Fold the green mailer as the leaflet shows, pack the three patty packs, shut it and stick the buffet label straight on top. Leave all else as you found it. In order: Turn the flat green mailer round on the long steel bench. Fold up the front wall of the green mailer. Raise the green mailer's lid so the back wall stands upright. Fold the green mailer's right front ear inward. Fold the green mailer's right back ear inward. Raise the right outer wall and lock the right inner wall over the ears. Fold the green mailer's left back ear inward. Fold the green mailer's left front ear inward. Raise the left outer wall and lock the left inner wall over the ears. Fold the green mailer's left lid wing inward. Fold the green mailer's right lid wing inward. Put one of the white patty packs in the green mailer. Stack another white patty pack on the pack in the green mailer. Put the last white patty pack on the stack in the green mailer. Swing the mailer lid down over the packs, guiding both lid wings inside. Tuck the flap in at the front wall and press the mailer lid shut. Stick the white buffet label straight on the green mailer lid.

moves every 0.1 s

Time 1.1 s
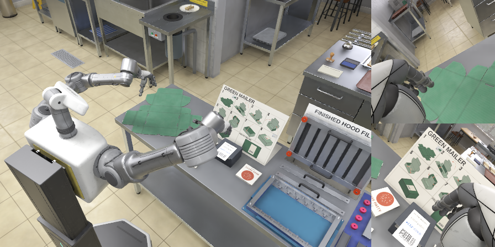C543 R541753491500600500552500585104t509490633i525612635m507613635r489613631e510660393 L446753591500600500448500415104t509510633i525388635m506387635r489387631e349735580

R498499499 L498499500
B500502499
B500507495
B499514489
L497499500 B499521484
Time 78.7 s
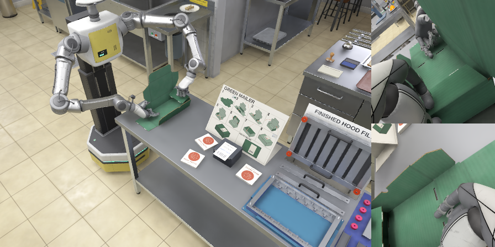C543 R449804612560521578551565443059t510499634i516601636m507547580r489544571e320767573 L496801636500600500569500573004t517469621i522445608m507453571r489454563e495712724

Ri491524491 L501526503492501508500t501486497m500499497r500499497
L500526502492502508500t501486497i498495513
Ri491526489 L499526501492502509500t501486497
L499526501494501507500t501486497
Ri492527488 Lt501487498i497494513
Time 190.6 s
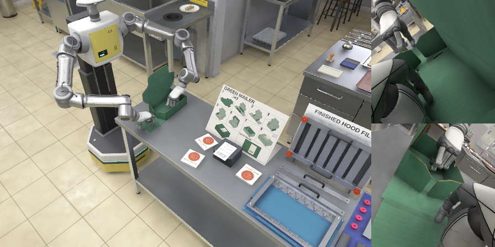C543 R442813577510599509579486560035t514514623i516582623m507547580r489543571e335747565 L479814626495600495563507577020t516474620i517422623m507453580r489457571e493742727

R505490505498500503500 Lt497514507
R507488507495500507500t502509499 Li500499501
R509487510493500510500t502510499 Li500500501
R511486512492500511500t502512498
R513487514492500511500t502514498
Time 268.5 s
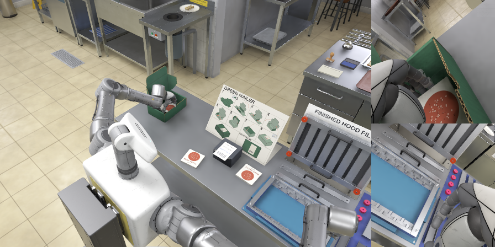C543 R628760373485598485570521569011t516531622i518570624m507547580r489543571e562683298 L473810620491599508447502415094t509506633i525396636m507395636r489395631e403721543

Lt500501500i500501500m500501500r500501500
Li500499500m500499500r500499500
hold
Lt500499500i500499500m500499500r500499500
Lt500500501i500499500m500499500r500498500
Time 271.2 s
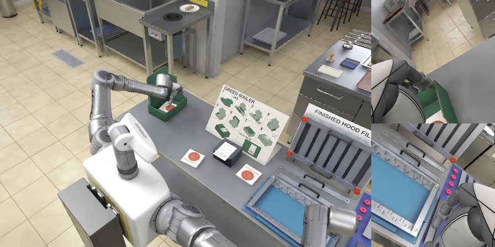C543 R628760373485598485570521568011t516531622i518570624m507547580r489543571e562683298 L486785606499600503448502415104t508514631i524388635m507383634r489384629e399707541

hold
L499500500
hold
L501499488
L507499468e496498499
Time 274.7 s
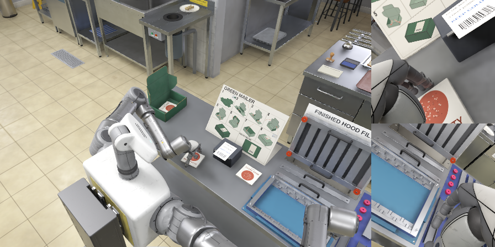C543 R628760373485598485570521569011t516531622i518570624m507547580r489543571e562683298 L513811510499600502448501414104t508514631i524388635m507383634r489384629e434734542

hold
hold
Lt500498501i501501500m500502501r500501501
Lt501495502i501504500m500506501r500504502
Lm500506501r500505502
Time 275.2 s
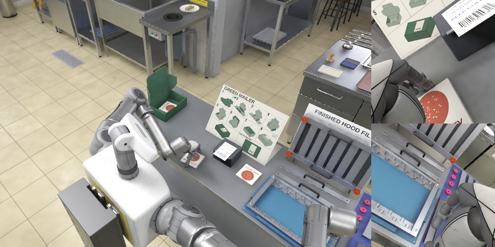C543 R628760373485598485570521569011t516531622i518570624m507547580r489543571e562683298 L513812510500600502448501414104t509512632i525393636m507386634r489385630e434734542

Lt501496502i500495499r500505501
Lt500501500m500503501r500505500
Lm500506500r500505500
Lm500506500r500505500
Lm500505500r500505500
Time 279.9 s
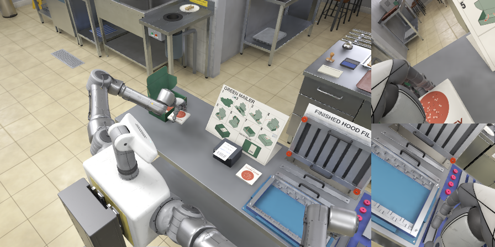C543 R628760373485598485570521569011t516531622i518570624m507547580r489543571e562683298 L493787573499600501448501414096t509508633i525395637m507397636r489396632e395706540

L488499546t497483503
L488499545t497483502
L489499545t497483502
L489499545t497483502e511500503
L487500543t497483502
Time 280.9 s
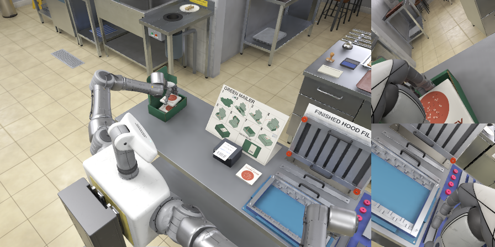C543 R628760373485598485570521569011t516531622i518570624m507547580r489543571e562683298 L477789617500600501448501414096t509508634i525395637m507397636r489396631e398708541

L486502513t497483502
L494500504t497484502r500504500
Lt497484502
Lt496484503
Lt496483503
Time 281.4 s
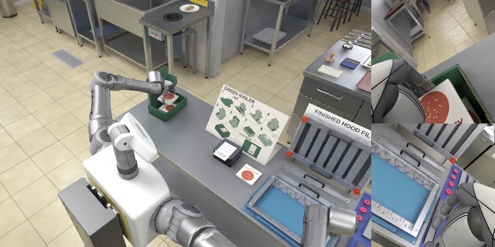C543 R628760373485598485570521568011t516531622i518570624m507547580r489543571e562683298 L474790620500600502448501415096t509508633i525395637m507397635r489397631e398709541

Lt496483503r500504501
Lt496483502
L500499499t496483502
Lt496483502r500503500
Lt496483502
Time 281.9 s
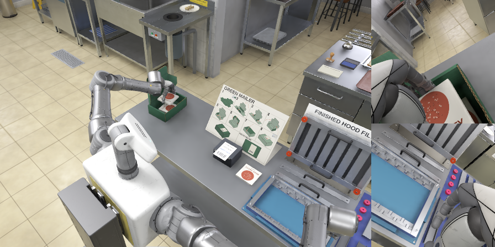C543 R628760373485598485570521569011t516531622i518570624m507547580r489543571e562683298 L474790620500600502448502415096t509508633i525395637m507397636r489397632e398709541

Lt496483503
Lt496483503r500504501
L499504499501500501500t496483503
L500513499501500502500t496483502e508506502
L500521498502500502500t496483502r500503500e511510504
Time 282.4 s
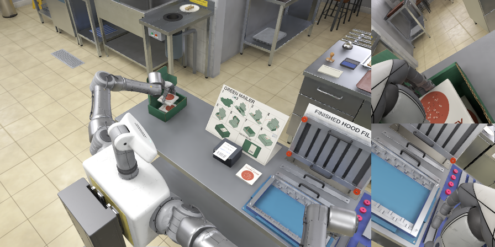C543 R628760373485598485570521569011t516531622i518570624m507547580r489543571e562683298 L474792620498600503448501415096t509508634i525395637m507397636r489397632e399710542

L500523499502500503500t496483502e510513503
L499523499502500503500t496483502e508514502
L499521499502500502500t496483502
L500517498t496483502m501506500
L499513498501500501500t496483502
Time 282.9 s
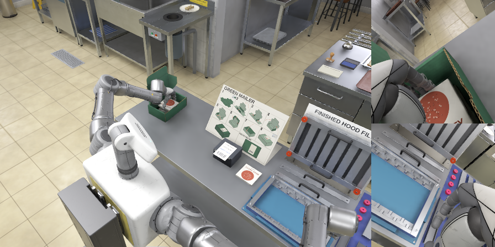C543 R628760373485598485570521568011t516531622i518570624m507547580r489543571e562683298 L474804620494600506448502415096t509508633i525395637m507397636r489396631e402716543

L499508499t496484503
L499507499t496484503m500506500
L500506499t498492502i500499500m500503500r500502500
Lt500499500m499500500r500499500
Lt500500499m500499500
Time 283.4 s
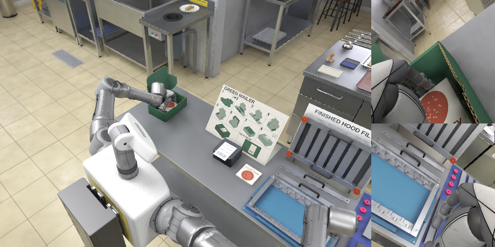C543 R628760373485598485570521569011t516531622i518570624m507547580r489543571e562683298 L474808620494600506448502415098t509509633i525394637m507396636r489396631e403719543

Lt500499500i500499500r500499500
Lt500500501m500499500r500499500
Lt500501500i500498499m500499500r500498500
Lt500504499i500493497m500495500r500495500
Lt499505498i500486494m500490499r500490499
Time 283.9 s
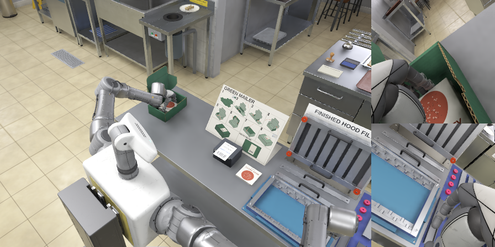C543 R628760373485598485570521569011t516531622i518570624m507547580r489543571e562683298 L474808620494600506448502415102t508512632i524393637m507394636r489393632e403719543

Lt500503498i501482491m500490498r500490498
Lt500500499i501485493
Lt500499500i500498498
Li500504502
Li500506503
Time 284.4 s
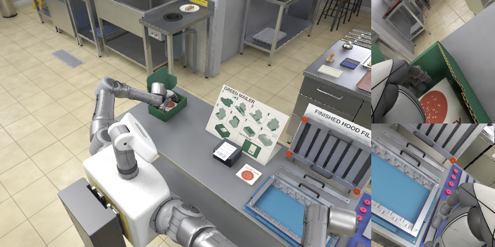C543 R628760373485598485570521569011t516531622i518570624m507547580r489543571e562683298 L474808620494600506448502415104t508514631i525380631m507384634r489383630e403719543

Li500504502
hold
hold
L499492500
L499479500
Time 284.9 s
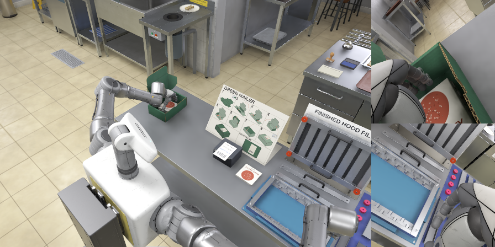C543 R628760373485598485570521568011t516531622i518570624m507547580r489543571e562683298 L474806621493600506448502415104t508514631i525384633m507384634r489383630e403718543

L499469499
L499466498
L501468496
L506472492499500499500
L513477486498500498500e501487499
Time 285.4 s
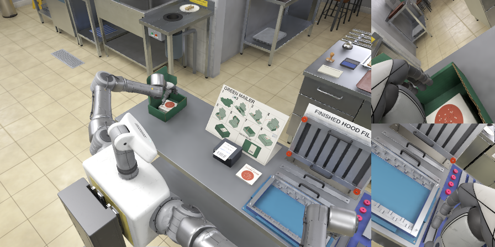C543 R628760373485598485570521568011t516531622i518570624m507547580r489543571e562683298 L476790618495600506448502415104t508514631i525384633m507384634r489383630e399710542

L520483479498500497500e504490500
L524487475498500497500
L526488472498500497500
L521491477498500497500
L510495488
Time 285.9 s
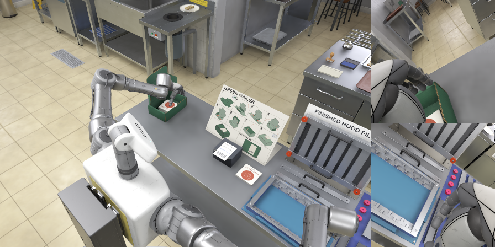C543 R628760373485598485570521569011t516531622i518570624m507547580r489543571e562683298 L487785607499600503448502414104t508514631i525384633m507384634r489383630e400706541

hold
hold
hold
hold
L508499480
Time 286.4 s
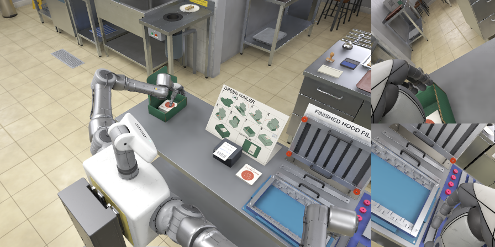C543 R628760373485598485570521569011t516531622i518570624m507547580r489543571e562683298 L488785606500600502448502414104t508514631i525384633m507384634r489383630e400706542

L517499460500501500500
L521499449500502500500e504499501
L521499450e506498501
L521499450500502500500e510501502
L521500450e510501502
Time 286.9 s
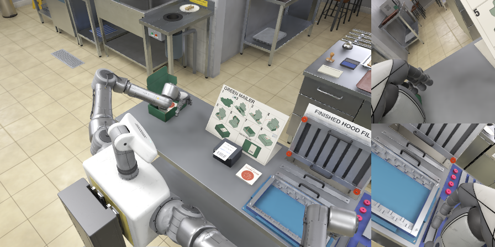C543 R628760373485598485570521568011t516531622i518570624m507547580r489543571e562683298 L499784581500600503446503416104t508514631i525384633m507384634r489383630e401706542

L520499451499502500500
L520500451
L520499451499502500500
L520499451
L520499451499502501500e528503503
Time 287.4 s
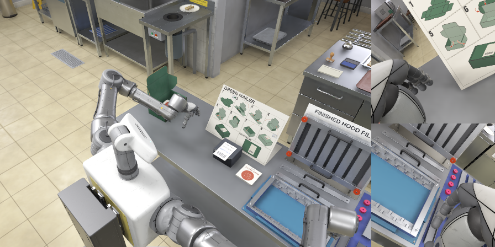C543 R628760373485598485570521568011t516531622i518570624m507547580r489543571e562683298 L510784556500600503444502417104t508514631i525384633m507384634r489383630e409708543

L521500451e531503503
L521499451500502500500e532504502
L520500450e534506501
L520499451500502500500e538505499
L520499451
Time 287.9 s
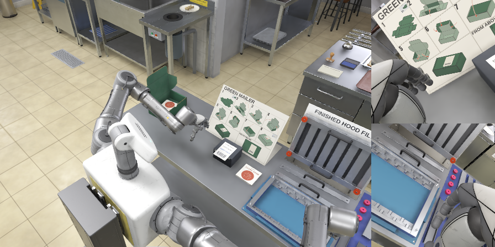C543 R628760373485598485570521569011t516531622i518570624m507547580r489543571e562683298 L522784531500600503442502419104t508514631i525384633m507384634r489383630e426710544

L524500454499502500500
L528501458499502500500
L534500464e548505490
L539501469500502500500e550504486
Re502502501 L542501471500502500500e550504483
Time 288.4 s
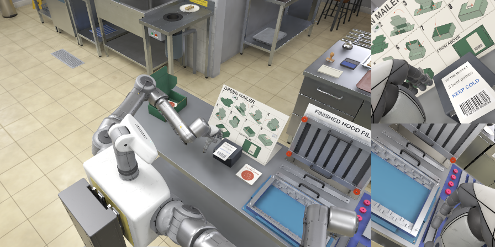C543 R628760373485598485570521568011t516531622i518570624m507547580r489543571e562684298 L540785511499600502439502421104t508514631i525384633m507384634r489383630e449714540

L544500472500502500500e549504481
L544500472500502499500e547506478
L543502472500502499500e545509477
L543502473500502499500e542507474
L544500473500502499500e543505472
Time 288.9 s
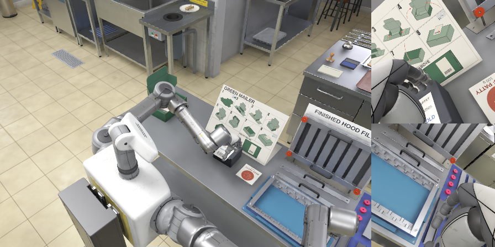C543 R628760373485598485570521569011t516531622i518570624m507547580r489543571e562682298 L563786497499600502437501422104t508514631i525384633m507384634r489383630e474716528

L544502472500502499500e541507469
Re503505501 L544501473500502499500e538507467
L539506476500502499500e533510468
L533513480500502499500e528513470
L520527487
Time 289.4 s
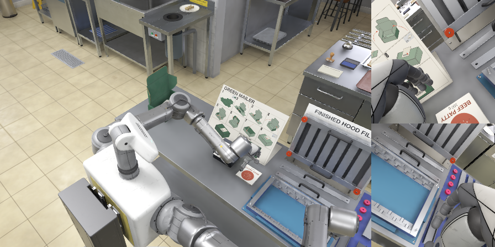C543 R628760373485598485570521569011t516531622i518570624m507547580r489543571e562682298 L584790484499600502434501425104t508514631i525384633m507384634r489383630e492720512

L509537494
L502527499
L499511501
hold
hold
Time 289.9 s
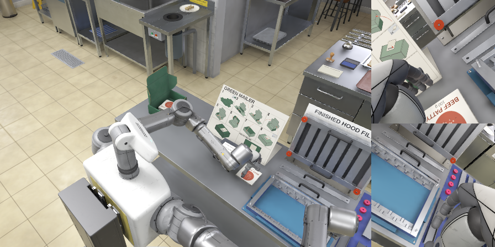C543 R628760373485598485570521569011t516531622i518570624m507547580r489543571e562682298 L586799483499600502434501425104t508514631i525384633m507384634r489383630e494727509

hold
hold
L498499501
L498499502
hold
hold
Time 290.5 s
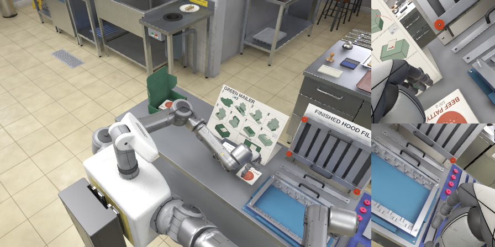C543 R628760373485598485570521569011t516531622i518570624m507547580r489543571e562682298 L586800484500600502434501425104t508514631i525384633m507384634r489383630e494727509

hold
L498509500
L499519500
L499523499501501499500e503514494
L499519500
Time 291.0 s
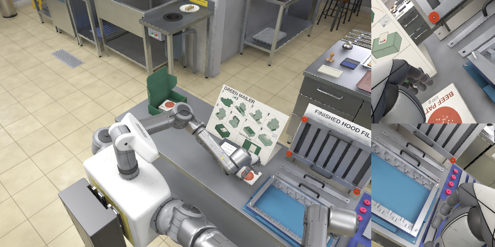C543 R628760373485598485570521568011t516531622i518570624m507547580r489543571e562683298 L586807484500600503434502425104t508514631i525384633m507384634r489383630e494731508

L498515500
L498511500
L498507500
hold
hold
Lt500499501i500501501m500502501r500503501
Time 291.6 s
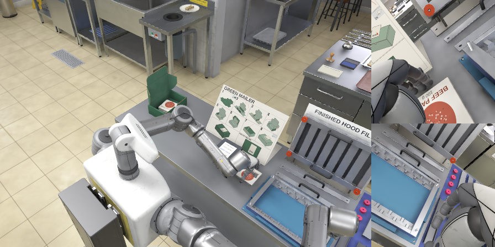C543 R628760373485598485570521569011t516531622i518570624m507547580r489543571e562683298 L586812484500600503434502425104t508514631i525384633m507384634r489383630e494735507

Lt501496502i500505502m500505501r500506502
Lt501495502i500506502m500505501
Lt501494502i500505502m500505501r500504501
Lr500505500
Li500505500m500505500r500505500
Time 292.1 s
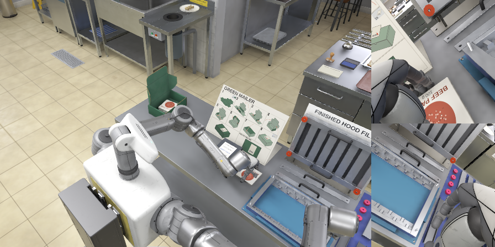C543 R628760373485598485570521569011t516531622i518570624m507547580r489543571e562683298 L586811484500600503434502425102t509508634i525389635m507390635r489390631e494735507

Lt500498500i500505500m500505500r500505500
Lt500503499m500505500r500505500
Li500497500m500501500r500505500
Lt500492502i500503501m500501500r500501500
Lt500484503i500507501m500503500r500502500
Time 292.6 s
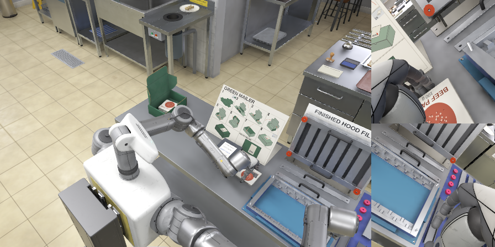C543 R628760373485598485570521569011t516531622i518570624m507547580r489543571e562683298 L586811484500600503434502425101t509510633i525392636m507395635r489396631e494735507

Lt500480504i500511502m500505501r500503500
Lt500482503i500508501r500504501
Lt500483502i499509501m500506500r500505501
Lt500483502
Lt500484502r500504500
Lt500483502
Lt499483502
Lt499483502r500504501
Lt499483502
Lt499483502
Lt499483502r500503500
Lt499483503
Lt499483503
L499494500t499483502r500504500
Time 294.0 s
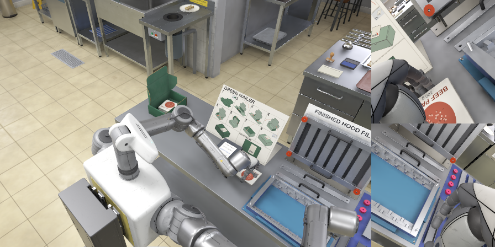C543 R628760373485598485570521569011t516531622i518570624m507547580r489543571e562683298 L586811484500600503434502425095t509507634i525396636m507396635r488395631e494735507

L499489500t499483502
L498484500t499483502
L498482500t499483502
L498477500t498483502e501485502
L498474500t498483502e503481501
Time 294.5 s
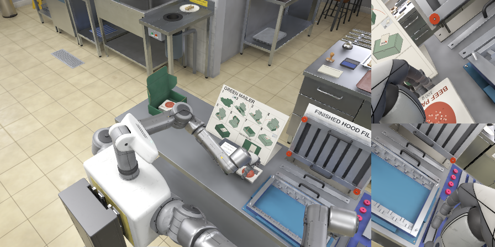C543 R628760373485598485570521569011t516531622i518570624m507547580r489543571e562683298 L586804484500600503434502425095t509507634i525396636m507396635r488396631e494730509

L499470500t498483502
L498471500t498483502r501505501
L495470502t498483502
L490473505t498483502i500508501
L480475512500499500500t498483502r500503500
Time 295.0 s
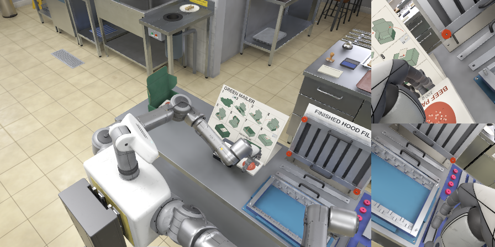C543 R628760373485598485570521569011t516531622i518570624m507547580r489543571e562683298 L585791484501600503434503425095t509507633i525396636m507396635r489396631e492721512

Re503502501 L470479517t498483502i500507501e480484522
L463482522500498501500t498483502e474484527
L460485524499498501500t498483502r500504501e470486527
L458489525499498501500t498483502
L458493524500498500500t498484502
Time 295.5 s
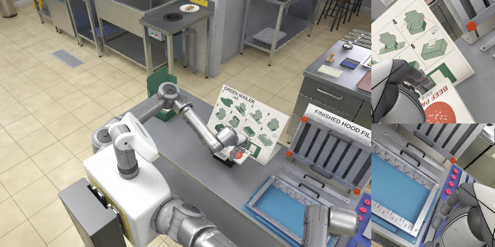C543 R628760373485598485570521569011t516531622i518570624m507547580r489543571e562682298 L567781495501600503436502423095t509507633i525396636m507396635r489396631e477713526

L457498525500498501500t498484502r500503500
L458499525500497501500t498483502e464495522
L457500526t498483502
L457500525500498501500t498484502
L457500525500498501500t497484502r500504501
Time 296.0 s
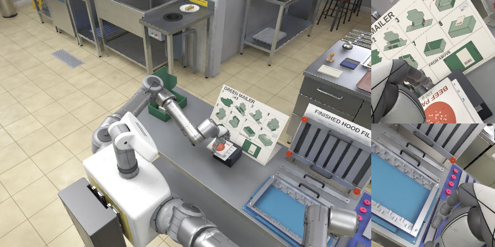C543 R628760373485598485570521569011t516531622i518570624m507547580r489543571e562682298 L545780508500600503439502421095t509507633i525396636m507396635r489395631e457712537

L457499526500497500500t497484502e458496514
L460499528t497484502e457493512
L462500530500498501500t497484502r500503500
L469500534500498501500t497484502
L473502539t497484502
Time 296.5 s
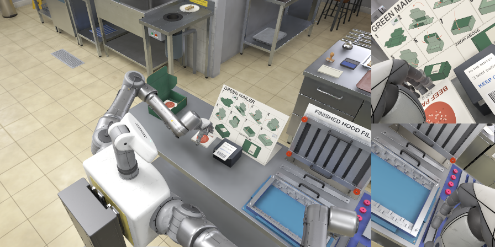C543 R628760373485598485570521568011t516531622i518570624m507547580r489543571e562683298 L526781523500600503442502419095t509507633i525396636m507396635r489395631e434710543

L477502543500499500500t497484502
L478503544500499500500t497484502e465495502
L479502544500499500500t497484502e470494500
L479502544500499500500t497484502e472496499
L479502544t497484502e472498499
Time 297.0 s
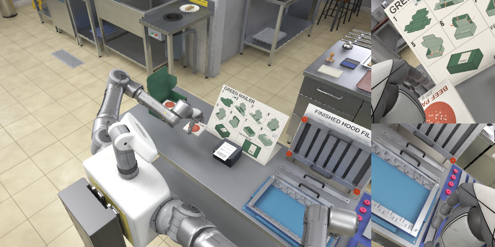C543 R628760373485598485570521569011t516531622i518570624m507547580r489543571e562683298 L516782543499600502443502418095t509507633i525396636m507396635r489395631e416708544

L478502544500499500500t497484502e475499498
L479501543t497484502e480497497
L479503543501498500500t497484502e480498498
L479501544t497484502i499508501e484500498
L479502544t497484502e487500498
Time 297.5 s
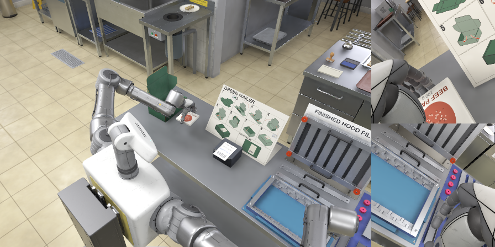C543 R628759373485598485570521569011t516531622i518570624m507547580r489543571e562682298 L504784568499600503445502417095t509507633i525396636m507396635r489395631e404707542

L479503543500499499500t497484502e489501498
L479502544t497484502i500508501e491499498
L479501543t497484502
L479502543501499500500t497484502
L479501543501498500500t497484502
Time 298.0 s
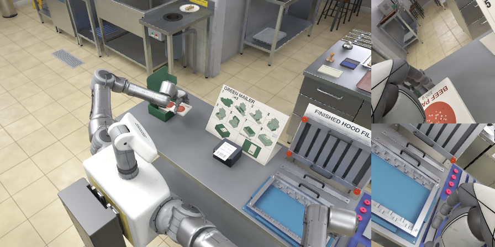C543 R628760373485598485570521569011t516531622i518570624m507547580r489543571e562683298 L495786589500600502445502416095t509507633i525396636m507396635r489395631e399706541

L479502543t497484502
L479502542t497484502
L478502539501499500500t496484502e505501501
L477503534t496484502
L478503529t496484502
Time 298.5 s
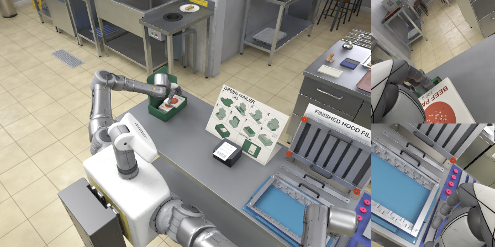C543 R628760373485598485570521568011t516531622i518570624m507547580r489543571e562683298 L483788612499600502447502415095t509507633i525396636m507396635r489396631e399707541

L477504525t496484502
L478503523t496484502
L486502514t496484502
L494500505t496484502
L499499499t496484502
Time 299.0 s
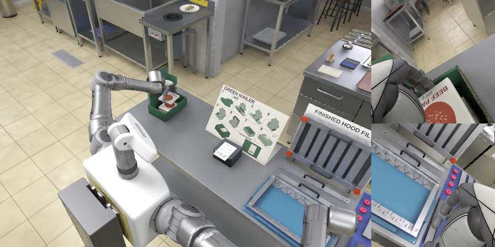C543 R628760374485598485570521568011t516531622i518570624m507547580r489543571e562683298 L475790621500600503447502415095t509507633i525396636m507396635r489396631e399709542

Lt496484502
L500500499t496484502
L499510499t496484502
L500520499501500501500t496484502
L500524499501500502500t496484502
